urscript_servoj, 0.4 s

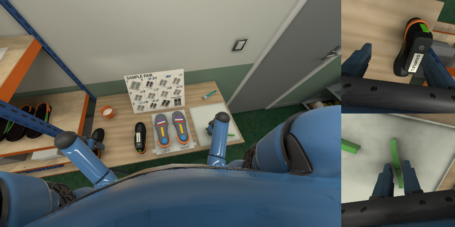R joints 27 -8 107 0 -99 -48, 353 -353 31, 0 0 -100, -36 93 0, 22. L joints 35 -6 125 0 -113 -35, 342 401 142, 9 6 -99, -1 100 6, 94. Torso joints 793. Base. Head -10 60. Camera 95 -11 852, 49 -9 -87, -18 -98 0
servoj([0.4661, -0.1411, 1.8629, -0.0010, -1.7199, -0.8347]) # right
rq_move(196) # right
servoj([0.6151, -0.0986, 2.1762, -0.0017, -1.9676, -0.6129]) # left
rq_move(0) # left
set_torso([0.793])
set_base([0.000, 0.000, 0.0000])
set_head([-0.1774, 1.0490])

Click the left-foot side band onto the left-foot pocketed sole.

servoj([0.4655, -0.1406, 1.8612, -0.0012, -1.7194, -0.8344]) # right
rq_move(255) # right
set_base([0.000, 0.000, 0.0001])
set_head([-0.1791, 1.0477])
